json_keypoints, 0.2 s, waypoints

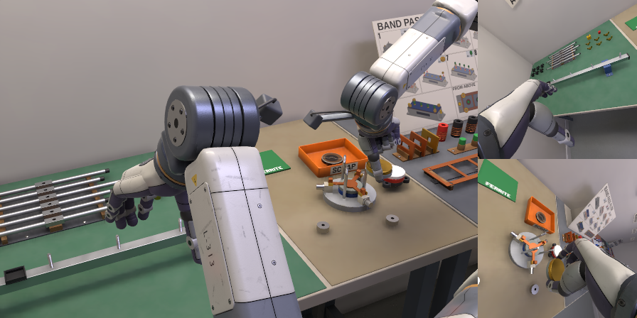R 445 -78 108, -24 -17 -96, 58 -81 0, 29, tips 15 16 124, 15 75 125, 7 45 63, -10 42 56, -22 41 51. L 438 446 242, 0 0 -100, -100 0 0, 96, tips 15 12 123, 21 -106 124, 4 -106 125, -13 -107 122, -28 -104 102. Base. Camera -7 771 665, 61 -62 -50, -72 -70 -1
{"right": {"points": [473.3, -57.1, 222.3, 430.2, -57.4, 107.7, 458.9, -97.6, 107.6], "thumb": [14.8, 15.7, 124.5], "index": [15.0, 75.5, 125.3], "middle": [6.7, 44.8, 63.1], "ring": [-10.4, 42.0, 56.4], "little": [-21.7, 41.3, 51.1]}, "left": {"points": [438.1, 445.5, 361.5, 380.2, 445.5, 241.5, 496.2, 445.5, 241.5], "thumb": [15.0, 12.0, 123.1], "index": [21.1, -105.7, 124.2], "middle": [4.0, -106.2, 125.3], "ring": [-12.5, -106.9, 121.5], "little": [-28.1, -104.4, 102.2]}, "base": [0.0, 0.0, 0.000]}

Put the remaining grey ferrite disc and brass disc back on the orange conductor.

{"right": {"points": [518.0, -63.2, 243.3, 479.3, -69.9, 128.7, 499.4, -97.6, 128.6], "thumb": [15.2, 26.6, 123.3], "index": [16.1, 65.0, 124.3], "middle": [6.7, 44.9, 63.1], "ring": [-10.6, 42.2, 56.1], "little": [-21.3, 41.3, 51.0]}, "left": {"points": [438.2, 445.6, 361.4, 380.2, 445.6, 241.4, 496.2, 445.6, 241.4]}, "base": [-0.1, -0.1, 0.000]}
